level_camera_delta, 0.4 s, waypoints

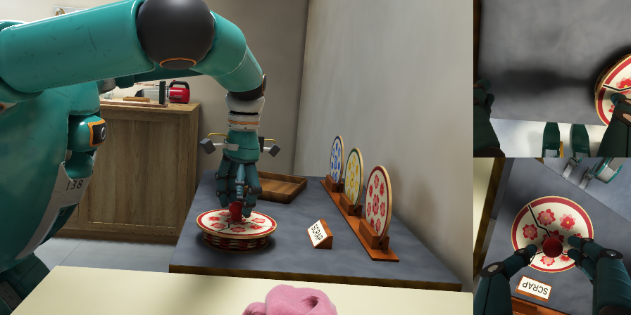R 19 263 838, 0 100 1, -51 -1 86, 47, tips 0 -32 145, 12 32 147, -12 32 147. L 24 293 987, -1 100 5, -4 5 -100, 126, tips 0 95 132, 12 -94 134, -12 -94 134. Base. Camera 338, 1 20 98, 100 -6 0

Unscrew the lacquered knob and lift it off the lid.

R499500499500602501500t500500500i500500500m500500500 L500501500501500500500t500499502i500500500m500500500 B500500500
